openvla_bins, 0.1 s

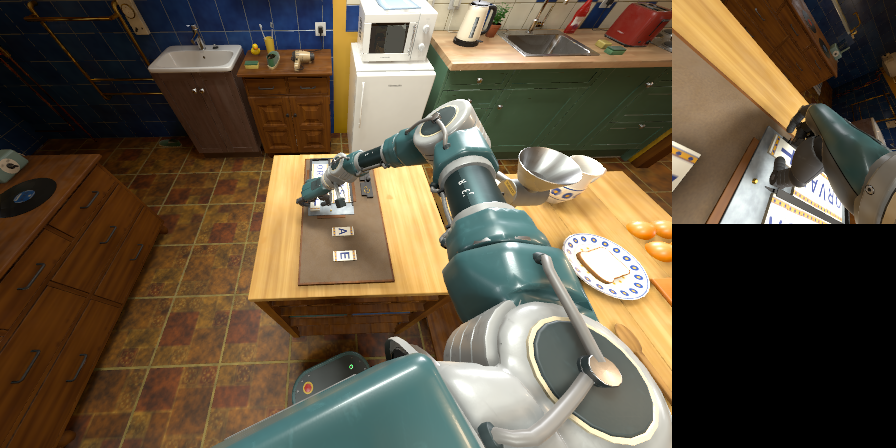R -78 -67 826, -1 40 92, -100 4 -2, 26, tips 16 18 107, 16 76 108, 6 44 75, -10 41 66, -21 39 59. Base. Head -22 56. Camera 683, 0 -56 -83

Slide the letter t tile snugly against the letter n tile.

128 129 130 128 128 128 71 128 128 128 128 128 128 128 128 128 128 128 128 128 128 128 128 128 128 128 128
